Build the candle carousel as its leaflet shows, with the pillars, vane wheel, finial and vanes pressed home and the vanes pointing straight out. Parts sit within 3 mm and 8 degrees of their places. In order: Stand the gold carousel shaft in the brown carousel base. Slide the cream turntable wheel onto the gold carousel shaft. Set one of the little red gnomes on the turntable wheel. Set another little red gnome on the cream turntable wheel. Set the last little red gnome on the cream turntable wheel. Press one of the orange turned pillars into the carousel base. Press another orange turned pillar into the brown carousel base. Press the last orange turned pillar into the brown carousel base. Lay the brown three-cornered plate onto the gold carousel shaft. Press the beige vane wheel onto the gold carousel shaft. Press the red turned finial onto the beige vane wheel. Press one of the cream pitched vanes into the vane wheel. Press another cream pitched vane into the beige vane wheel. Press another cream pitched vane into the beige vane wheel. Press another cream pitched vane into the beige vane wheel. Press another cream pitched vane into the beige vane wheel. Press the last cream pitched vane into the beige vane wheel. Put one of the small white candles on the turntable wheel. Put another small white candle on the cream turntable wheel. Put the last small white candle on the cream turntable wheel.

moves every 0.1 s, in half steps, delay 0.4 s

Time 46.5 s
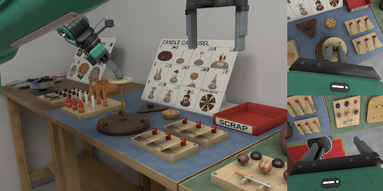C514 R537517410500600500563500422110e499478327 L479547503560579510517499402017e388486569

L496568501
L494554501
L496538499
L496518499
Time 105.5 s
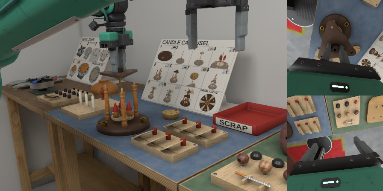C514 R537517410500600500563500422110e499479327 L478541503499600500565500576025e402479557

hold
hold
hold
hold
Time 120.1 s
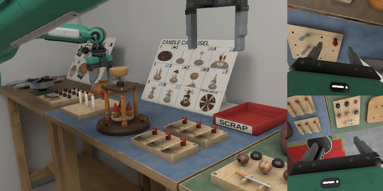C514 R537517411500600500563500422110e499478327 L450569583499600500578501563076e358498580

L498524500
L496512499
L496504499
hold
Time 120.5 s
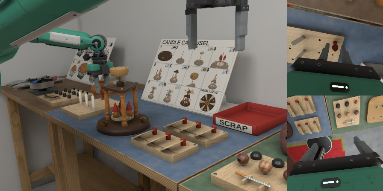C514 R537517411500600500563500422110e499478327 L450578583498600500577501563034e359502580

hold
L498498498500500500466
hold
hold
hold
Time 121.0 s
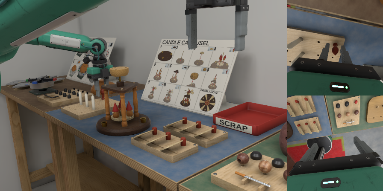C514 R537517411500600500563500422110e499478327 L450580583499600500577501563034e359503580

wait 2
L498472498
L499444494
L508420474
L516408451e517458495
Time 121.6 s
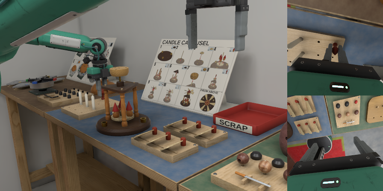C514 R537517411500600500563500422110e499478327 L450580583499600500577501563018e359503580

L525408429e525452492
L531414418500500500500
L532418410
L533424405
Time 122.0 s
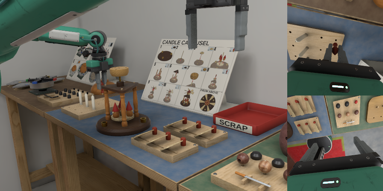C514 R537517411500600500563500422110e499478326 L450570580499600500577501564018e358499580

L535430403
L534434401
L536436401e562458472
L538440397
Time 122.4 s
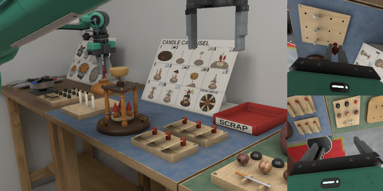C514 R537517410500600500563500422110e499478327 L457551563499600501577500564018e365489578

L537444395
L537452395
L536460399
L533472405
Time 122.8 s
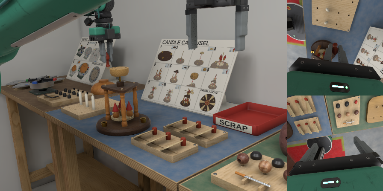C514 R537517411500600500563500422110e499478327 L464536541499600501577500564018e377481572

L529492418
L522510436e545496468
L510524462
L502528486
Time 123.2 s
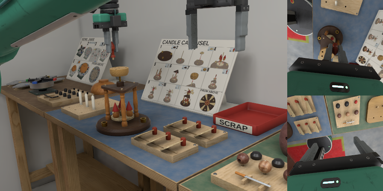C514 R537517410500600500563500422110e499478327 L473525518499600501577500564018e392474563

L498518498
hold
hold
L498498498502498500500
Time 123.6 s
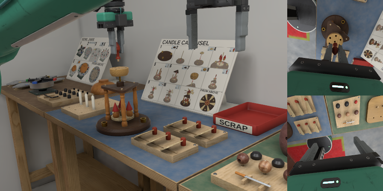C514 R537517410500600500563500422110e499478327 L478527503499600501577500564018e401472556

hold
hold
hold
hold
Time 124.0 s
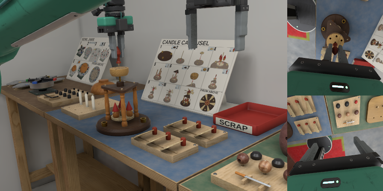C514 R537517411500600500563500422110e499478327 L478529503499600501577500564018e401473556

L494498501
hold
L496498501
hold
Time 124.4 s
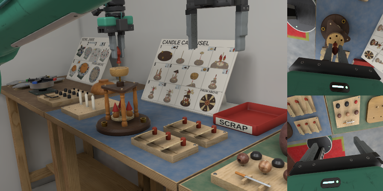C514 R537517410500600500563500422110e499478327 L478529503499600502577500564018e402473556

hold
L496500501
L496502503498500500500
L498506502
L498508500
L496510501
L496510501
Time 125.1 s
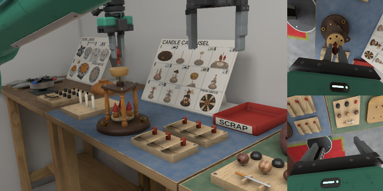C514 R537517410500600500563500422110e499478327 L478529503499600502577500564018e401473556

L496510501
L496510501
L496508501
hold
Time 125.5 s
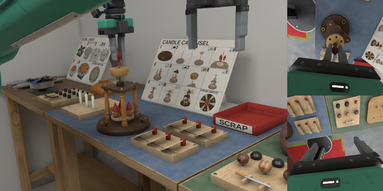C514 R537517410500600500563500422110e499478327 L478531503499600501577501564018e402474556

hold
L498504500500500502500
hold
hold
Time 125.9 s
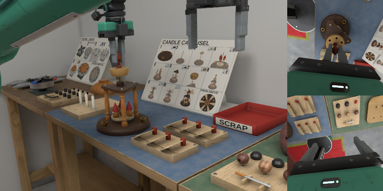C514 R537517410500600500563500422110e499478327 L478533503499600501577500564018e402475557

L496512501
L496518501
L496518501
L496516503
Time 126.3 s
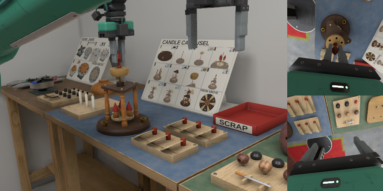C514 R537517410500600500563500422110e499478327 L478533503498600501577501564018e402475556

L496508503
L496500503
L496498501
L496498501
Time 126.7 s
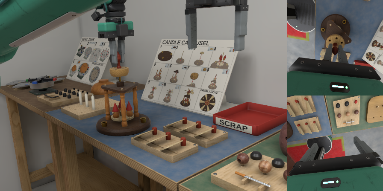C514 R537517410500600500563500422110e499478327 L478534503499600501577501564018e402476557

hold
hold
L496498501500500500514
hold
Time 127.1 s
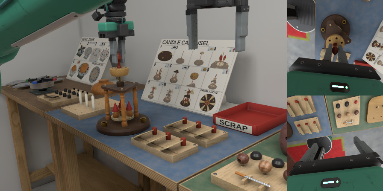C514 R537517411500600500563500422110e499478327 L478533503498600501577501564018e402476557

hold
hold
hold
hold
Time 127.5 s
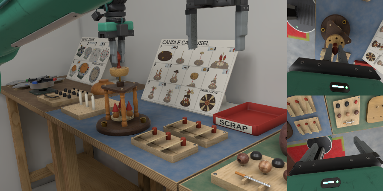C514 R537517410500600500563500422110e499478327 L478533503498600501577501564023e402476557

hold
R495484509500510500460 L498472500
R493472519500526500460 L496446501
R494482537500548498460 L493428507500498500500
R495504554500570498460e513464544 L491426518500494500500
R496520563500586500462e515462552 L486448549500486498500
R497530567500594500500e521480555 L477476581500478498500
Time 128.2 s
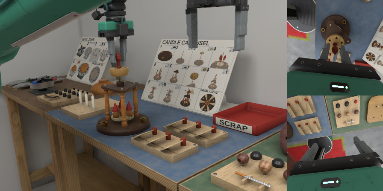C514 R537516411499600500561500420100e499477327 L478531503498600501577501564032e402475556

R496536572502596500500e528496560 L468502603500474500500
R496542572502598498500e524490561 L464518613500474500500
R497546569502598498500e526502563 L464528615500478498500
R497548567502598500500 L464530613500482498500
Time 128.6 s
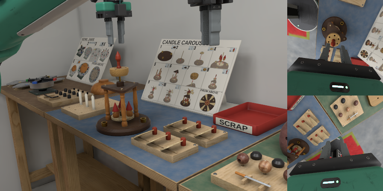C514 R537516422500600499515499401021e502470336 L476517508498600501573501568032e397469557

R497552567502598500500 L467532609500486500500e450524528
R497554569502596498500 L468530601500490500500
R497556569502596498500 L471524586502494500500
R497560567502598500500e521520576 L477520571502496500500
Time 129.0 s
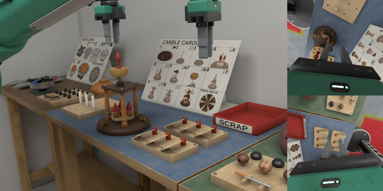C514 R537526437500600499444499417022e508469349 L471520533499600500559501581032e384472567

R499564567502598500500e519524578 L484512551
R499570567502596498500 L487508534
R498574563502590498500 L493504517
R497576557502582498500e510534575
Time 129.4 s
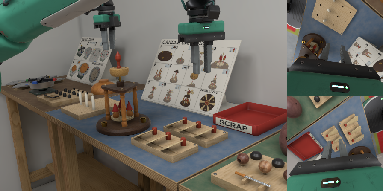C514 R537538453500600499403500477022e512468364 L465527555499600499552501585032e373477573

R499570545502566500500e512546559
R499562531502548500500e509544545
R498550514502528498500
R499536506
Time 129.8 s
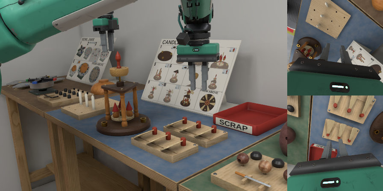C514 R538554468500600499412500547022e516473380 L463530564499600500551501586032e370480574

R498516500500502500500
R498504498
hold
hold
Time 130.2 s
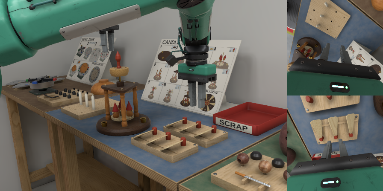C514 R538569475500600499436500577022e518480390 L463530564499600500551500586032e370480574

hold
hold
R498496498
R497496496 L499498496
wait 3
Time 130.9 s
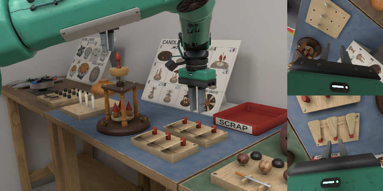C514 R538571476500600499437500577022e518482390 L463530564499600500551500586032e370480574

R496514499
R494528499
R496536499
R498538498
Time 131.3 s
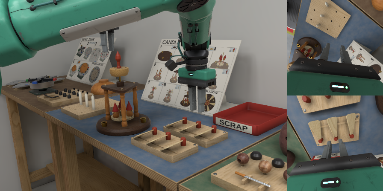C514 R538571475500600499437500577022e518482390 L463530563499600500551500586032e370480574

R498534498
R500524498
R498512498
hold
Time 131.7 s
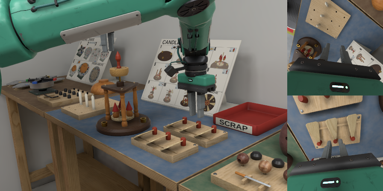C514 R537576476500600499437500577022e519484391 L463530564499600500551500586032e370480574

hold
hold
R500498500502500500478
hold
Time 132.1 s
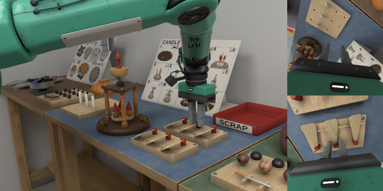C514 R537582475500600499437500577022e519487392 L463530564499600500551500586032e370480574

R498498498
hold
hold
hold
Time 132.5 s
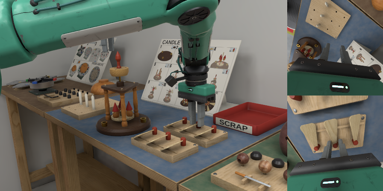C514 R537582476500600500437500577014e519487392 L463530564499600500551500586032e370480574

R498472498
R494444501500498500500
R479416506500486500500e493462493
R459402511500470500500e490454500
R442398520500458500500e487452504
R431400523498448500500
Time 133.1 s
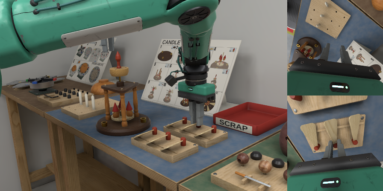C514 R537580476500600500437500577014e519486391 L463530564499600500551501586032e370480574

R425404526498442500500
R421410527498438500500
R417414526500434500500
R411416527500432500500e483466531
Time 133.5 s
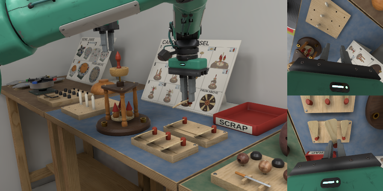C514 R529561478500600501422500563014e517476389 L463530563499600500551500586032e370480574

R410420529498432500500e480466538
R408424531498430500500e479472544
R408434531498428500500e479478546
R411446529498430500500e479482548
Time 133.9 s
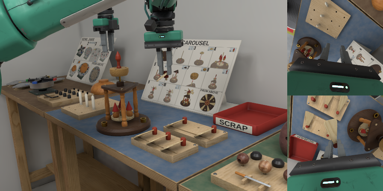C514 R513540485500600500402500520014e514468393 L463530564499600500551501586032e370480574

R429470524500442502500e487494543
R448498517500458502500
R473530507500478500500
R492550499
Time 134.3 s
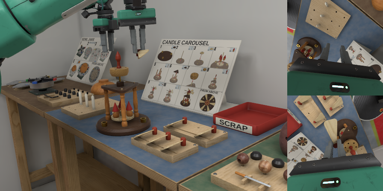C514 R493524493501600500406501466014e509460401 L463530564499600500551501586032e370480574

R501550496
R501536496 L499498496
R500520498
hold
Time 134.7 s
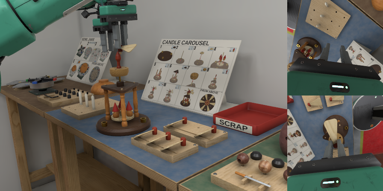C514 R481523498501600499422500437014e508460408 L463530564499600500551501586032e370479574

hold
hold
R502500498
R504500497
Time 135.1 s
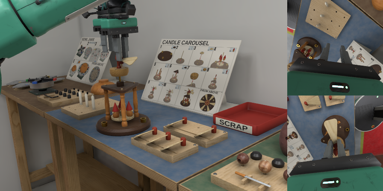C514 R482532497501600500422500437014e509464409 L463530563499600500551501586032e370479574

R502500498500500502500
hold
hold
hold
R500500498
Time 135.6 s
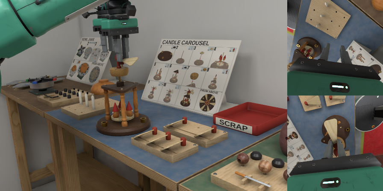C514 R482532497501600500422500438014e509465409 L463530564499600500551500586032e370479574

R502502498
R499506496
R499508496
R500510498
R498510498
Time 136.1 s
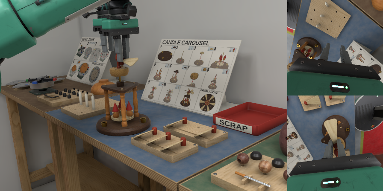C514 R482532498500600500422500437014e510465409 L463530564499600500551500586032e370479574

R498510498
R500506498500498498500
hold
R498502498
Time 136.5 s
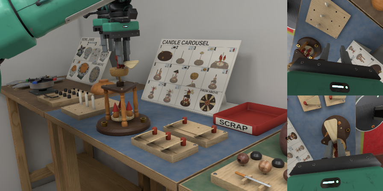C514 R482534497500600500422500438014e510466409 L463530564499600500551500586032e370479574

hold
hold
R498508498
R498516498
R498518498
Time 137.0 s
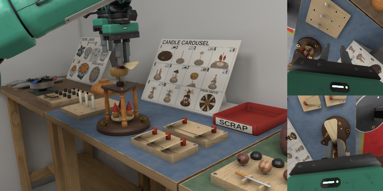C514 R482535497501600499422500437014e510466410 L463530564499600500551500586032e370479574

hold
R500510500
R500500500e497498505
R498498498
hold
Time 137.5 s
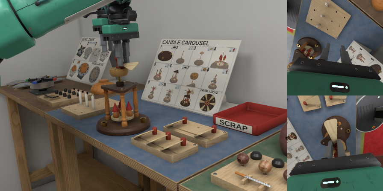C514 R482536497501600500422500437014e510467410 L463530563499600500551500586032e370479574

hold
hold
hold
R500498498500500502510
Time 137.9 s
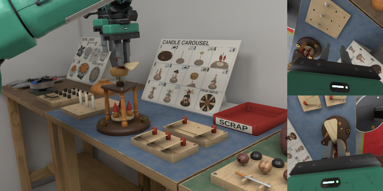C514 R482535497501600499422500437014e510466410 L463530564499600500551501586032e370480574

R500498498500500502508
hold
R498498498
hold
